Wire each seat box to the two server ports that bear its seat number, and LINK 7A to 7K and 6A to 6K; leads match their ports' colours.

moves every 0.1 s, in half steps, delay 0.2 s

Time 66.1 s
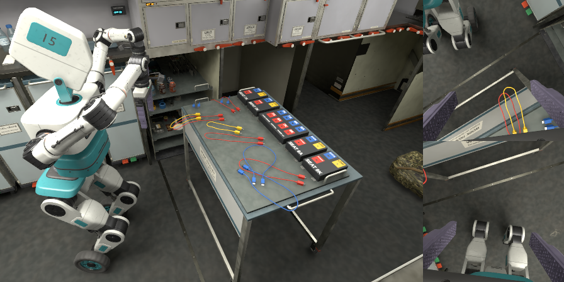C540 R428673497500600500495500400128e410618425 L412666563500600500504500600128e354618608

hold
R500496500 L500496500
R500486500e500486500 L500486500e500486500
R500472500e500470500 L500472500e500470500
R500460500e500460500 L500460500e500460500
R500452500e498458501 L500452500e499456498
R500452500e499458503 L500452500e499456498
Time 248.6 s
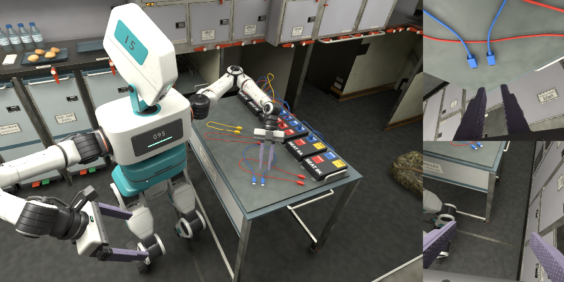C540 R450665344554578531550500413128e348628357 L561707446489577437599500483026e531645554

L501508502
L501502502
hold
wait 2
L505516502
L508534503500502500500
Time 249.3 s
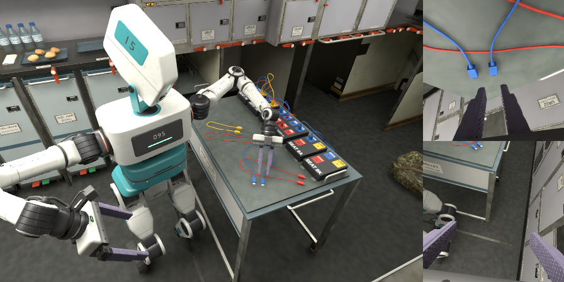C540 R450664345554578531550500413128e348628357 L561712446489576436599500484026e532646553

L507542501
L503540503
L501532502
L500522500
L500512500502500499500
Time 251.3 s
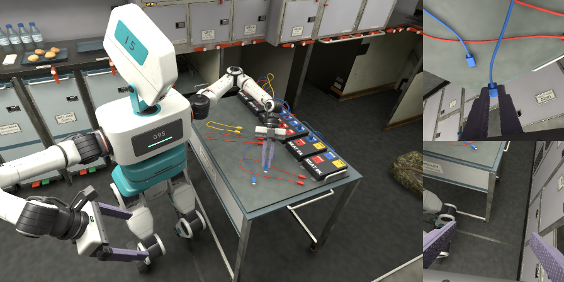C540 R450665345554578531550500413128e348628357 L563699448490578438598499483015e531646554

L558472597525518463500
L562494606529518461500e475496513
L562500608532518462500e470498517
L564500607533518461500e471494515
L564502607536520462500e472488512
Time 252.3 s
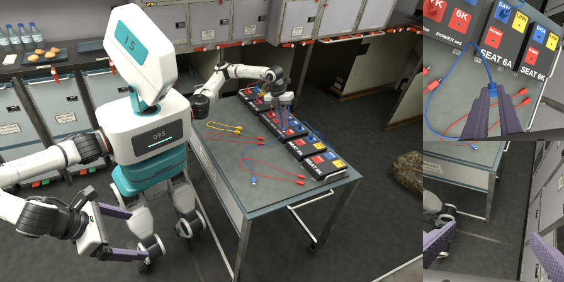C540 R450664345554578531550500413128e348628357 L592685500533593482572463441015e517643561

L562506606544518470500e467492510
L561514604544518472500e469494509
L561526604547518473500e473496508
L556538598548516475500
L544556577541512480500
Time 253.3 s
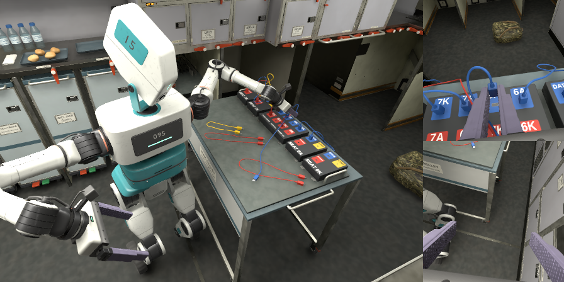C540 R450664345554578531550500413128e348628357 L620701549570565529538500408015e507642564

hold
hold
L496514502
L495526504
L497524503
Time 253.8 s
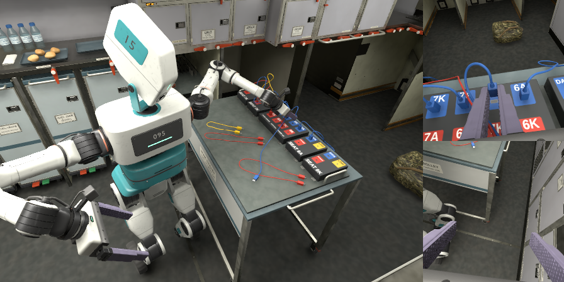C540 R450664345554578531550500413128e348628357 L619705549571565529538500407015e508643564

L500516500
L500512500
L500512500
L498516501498498501500
L496524500497498503500
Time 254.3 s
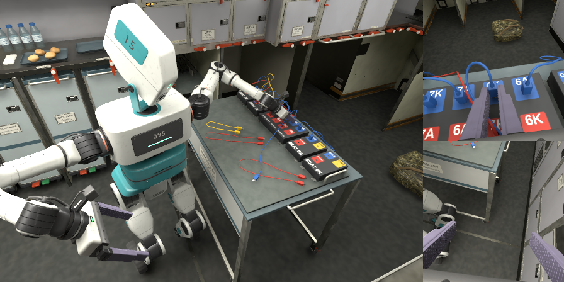C540 R450664344554578531550500413128e348628357 L619710549571565529538500407015e508644564

L496540500497500508500
L493552499497500512500
L493558499495498513500e517510495
L491570500495498518500e519510494
L491572500
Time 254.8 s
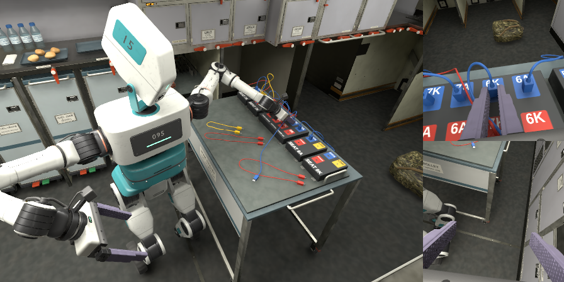C540 R449665344555577532550500413128e348628357 L619712549571564529539500408015e509645564

R511498504 L508512503499500503500
hold
hold
L506512504
R503498501
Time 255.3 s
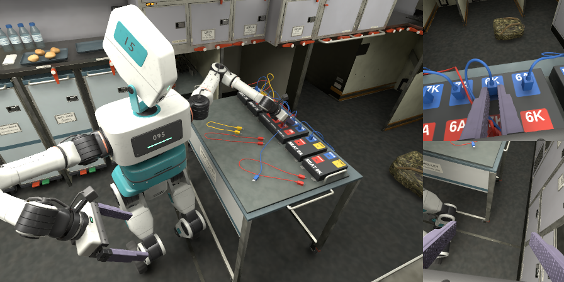C540 R450665344555578532550500413128e348629357 L619714549570565530539500408015e510646564

L506512504500500500500
R503500501 L505510502
L503508503
L503506503
L503504501
L501504502
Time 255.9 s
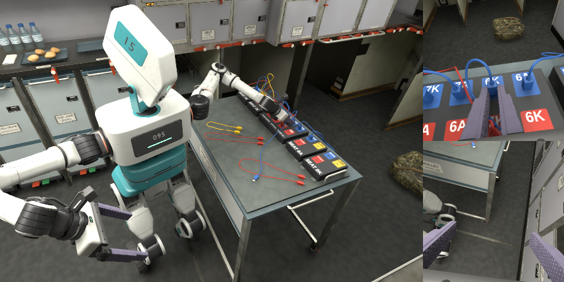C540 R450665344555578531550500413128e348629357 L619714549570565529539500408015e509646564

L501502502
L501498502
L503498501499500498500
L501502502
L501506502500500500500
L501508502
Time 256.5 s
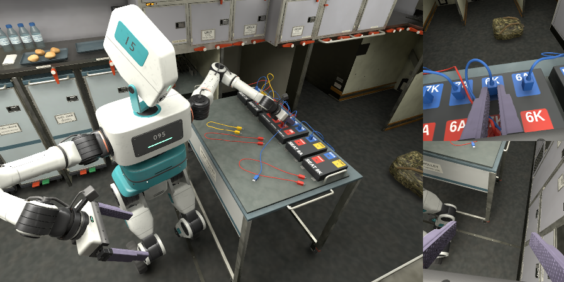C540 R450665345554578531550500413128e348629357 L619714549570565529539499408015e509646564

hold
hold
L501508502500500500511
hold
hold
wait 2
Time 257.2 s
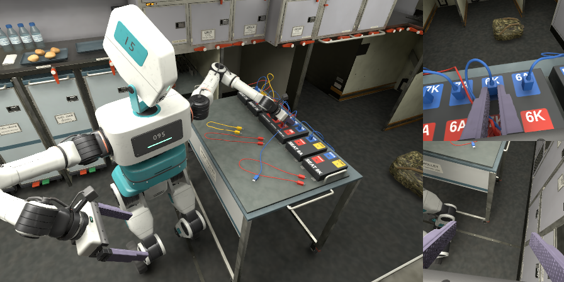C540 R450665344555578531550500413128e348629357 L619714549570565529539500408015e509646564

hold
L488496497
L471476489
L462442482499500503500
L457414477497500503500
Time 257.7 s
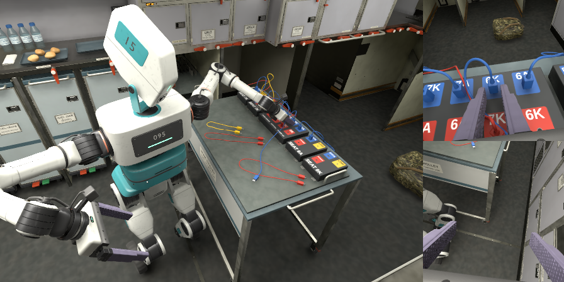C540 R450665345554578531550500413128e348629357 L617713549570565529539500408026e508646564

L459406466491498508500
L458410444479496518500e490472498
L452428420473494527500e515478494
L444454402467494534500e536484488
L438476392462494538500e545498489
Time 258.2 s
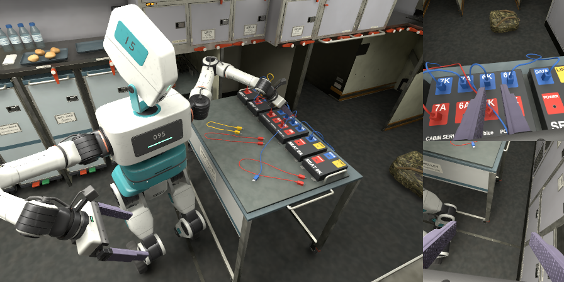C540 R450665345554578531550500413128e348628357 L605690538563574523541493409026e500637565

L435492391461492541500e553502486
L435500391462490543500e558508483
L436502388464490542500
L434502389465490544500
L432502390465490546500
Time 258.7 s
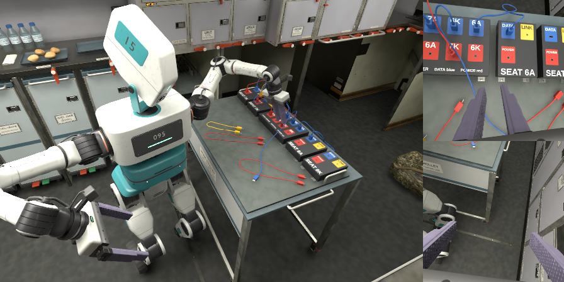C540 R450665345554578531550500413128e348629357 L588685509531595497553480418026e512636561

L434502389466490547500
L437502390466488547500e551520476
L438508392469488549500e543522479
L436520393469490549500e537520480
L438538398471492548500
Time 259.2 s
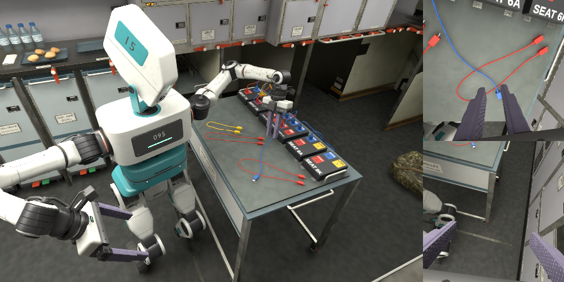C540 R450665345554578531550500413128e348628357 L571685478491594467570482430026e527639555

L443554405472492547500
L456570425476494541500
L474584455484496529500
L487584480491496515500
L496568495495498504500
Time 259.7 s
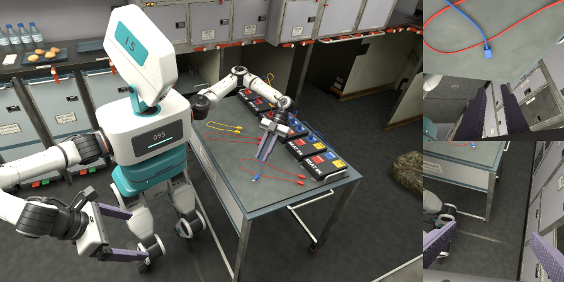C540 R450665344554578531550500413128e348629357 L556699453458572445579498438026e536643549

L500542500
L502518499
hold
L501500502
hold
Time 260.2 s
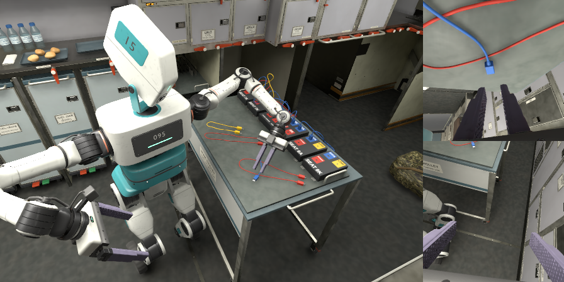C540 R450665345554578531550500413128e348629357 L555712452456568442579500439026e540644547

L501510502
L499526503
L500536504501500502500
L502538504
L500534500
L500528500
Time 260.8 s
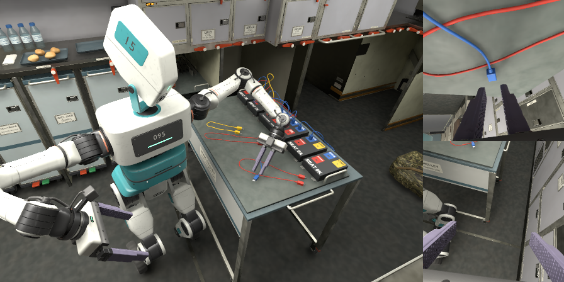C540 R450665345554578531550500413128e348629357 L555717452455568442579500439026e541645546

L500518500
hold
hold
L500500500
hold
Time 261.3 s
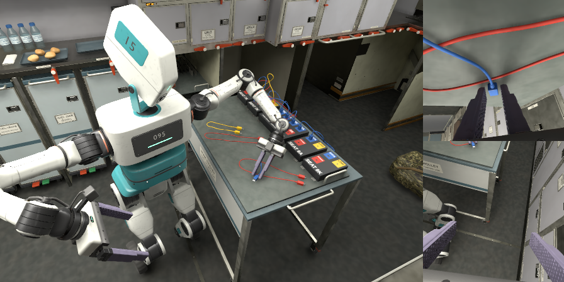C540 R450665345554578531550500413128e348629357 L555723452455568442579500439026e542645544

L500500500502500499474
hold
hold
hold
hold
hold
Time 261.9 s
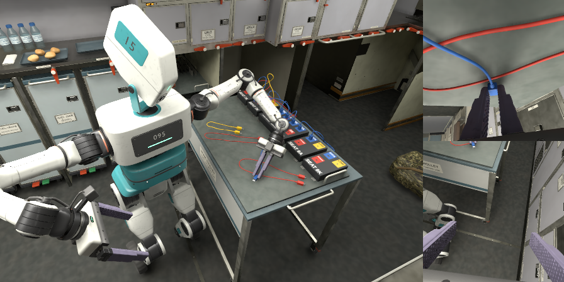C540 R450665345554578531550500413128e348629357 L555723452456569443579501439015e542645544

L500484500e494506507
L500456500
L503424501
L503402503
L525398507497504499500
L560414517494508496500
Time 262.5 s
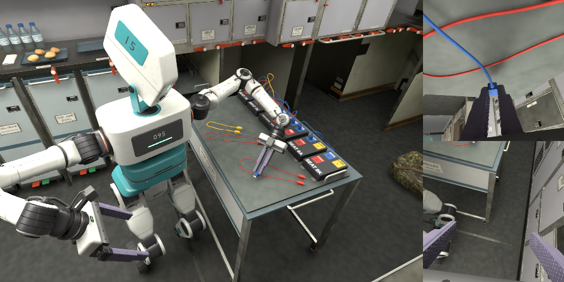C540 R450665345554578531550500413128e348628357 L555714453456569443579500439015e540645547

L594444525492510492500
L614476531492512491500
L622494534497512484500
L624502533505512472500
L622504534516512461500
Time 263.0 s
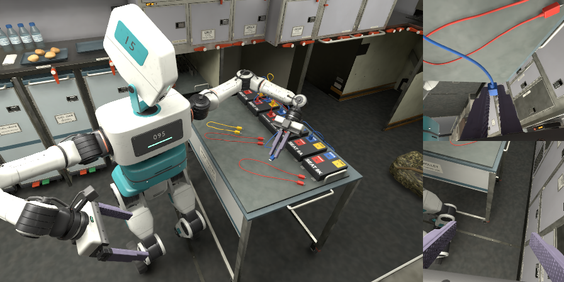C540 R450665345554578531550500413128e348628357 L574694458455569443575493434015e544646542

L623504536524510450500
L624504533534510442500
L622504534540510437500
L617504532546508434500
L611504530547508434500
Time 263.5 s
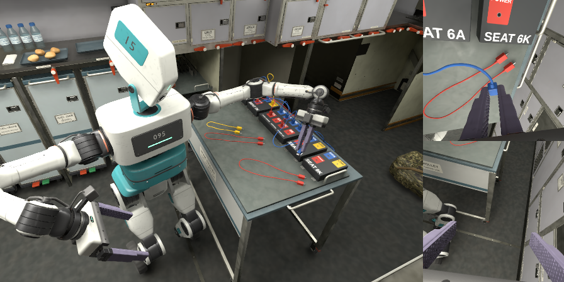C540 R450665345554578531550500413128e348628357 L607695468480589460561479423015e555650528

L604506529548510435500
L594512526551508436500
L584518522550506439500
L571522517546506445500
L548528510536506458500
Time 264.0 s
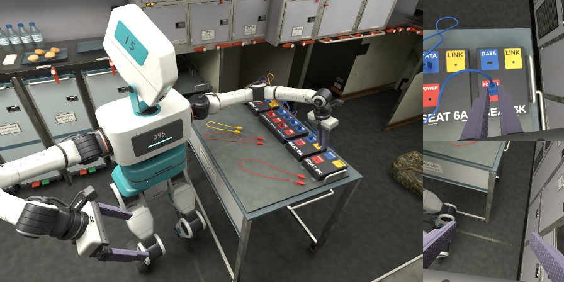C540 R450665345554578531550500413128e348628357 L636696477534594503544487411015e558651523

L523536503524504474500
L509530500511502486500
L502516499
L500504500
hold
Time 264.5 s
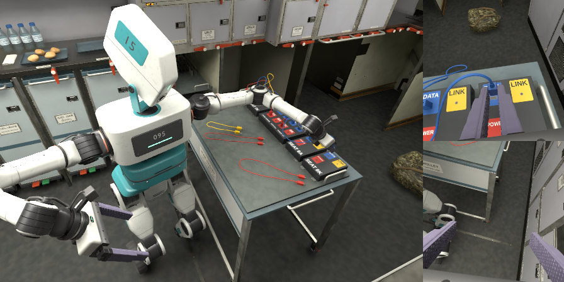C540 R450665345554578531550500413128e348628357 L647704480563573526538500408015e558654522

hold
L500512504502500499500
L497524508503500497500
L499524507
L499518503
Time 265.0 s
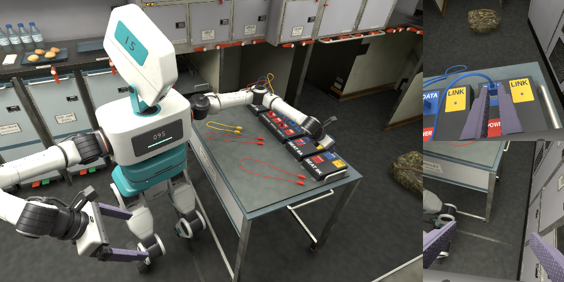C540 R450665345554578531550500413128e348628357 L647705480563573526538500408015e558655522

L500514500
L499512498
L498514501501500502500
L498520501502500504500
L497532499501500506500
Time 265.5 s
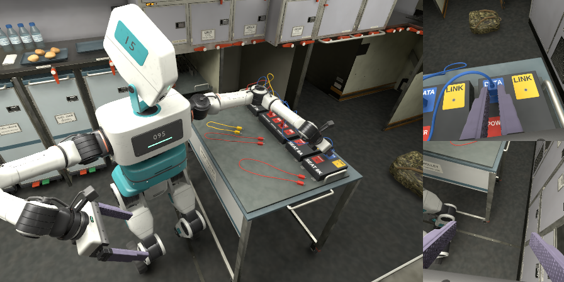C540 R450665345554578531550500413128e348628357 L647710481564572527538500408015e558655523

L496542500500500509500
L496546500500500511500
L494556501499502513500
L494558501500502515500
L494556501
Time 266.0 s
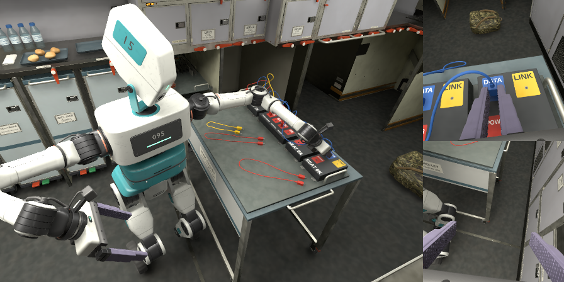C540 R449665344555577531550500413128e348628357 L647712481565571528539501408015e558656521

L496540502498500512500
L498522501499500507500
L500508500500500504500
L500496500499500503500
L500498500
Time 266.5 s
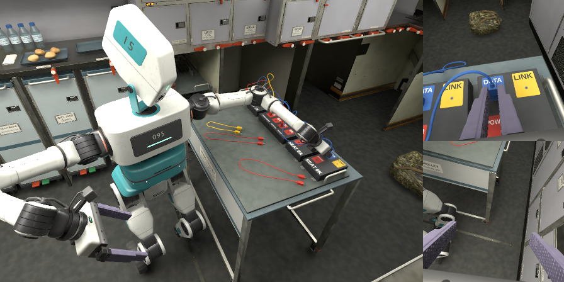C540 R450665344555578532550500413128e348629357 L647712481565571527538500408015e558656522

L500502500
hold
hold
L500504500500500500511
hold
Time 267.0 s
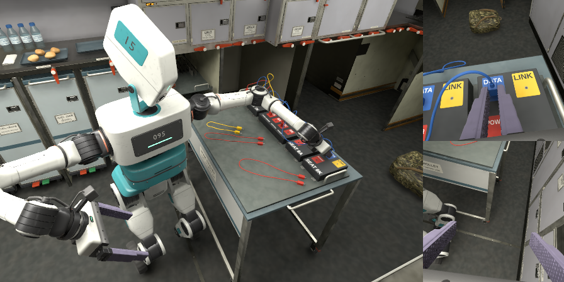C540 R450665345554578531550500413128e348628357 L647712481564572527538500408015e558656522

hold
hold
L500500500
hold
L497494499
L484476494
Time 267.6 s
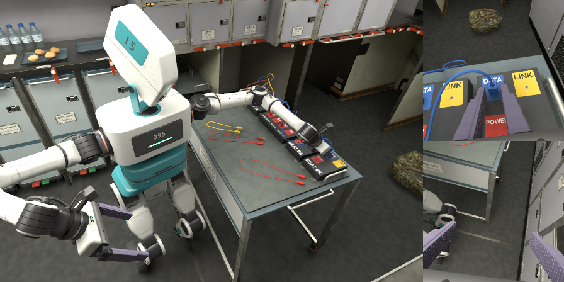C540 R450665345554578531550500413128e348628357 L647713481564572527538501408026e558656522

L468454488501502502500
L460426483503506503500
L459408481509514507500
L460412478522532515500
L458430473533552521500
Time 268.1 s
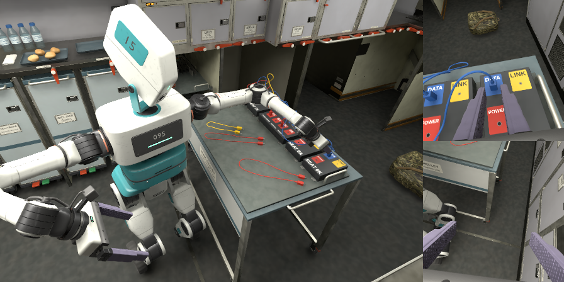C540 R450665345554578531550500413128e348628357 L640700478564572526535503406026e557654524

L457452471537560521500
L457470471537564521500
L457484471537564521500
L458494473538564518500
L459498470537566514500
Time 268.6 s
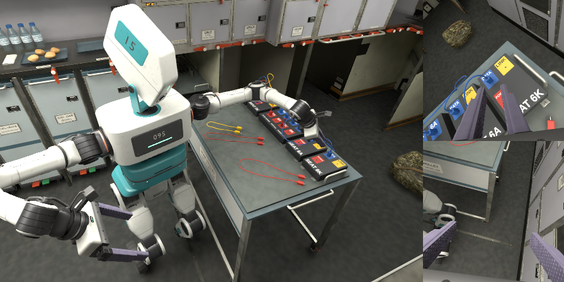C540 R450665345554578531550500413128e348628357 L628685470561577516481535408026e557651525

L457500471534568513500
L457502471534568513500
L457502471535568511500
L457500471534568509500
L458500473532568508500
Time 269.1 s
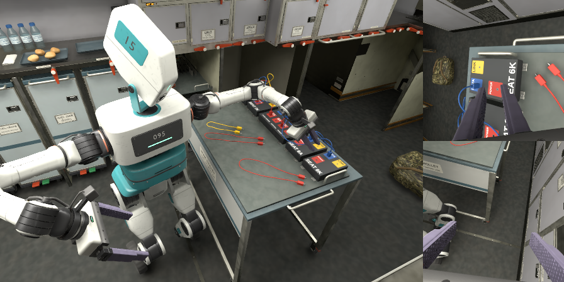C540 R450665345554578531550500413128e348628357 L616685462558581506429554454026e556650527

L459500472531568506500
L459502472532570503500
L457502471531572502500
L457500471529570501500
L459500472527570497500
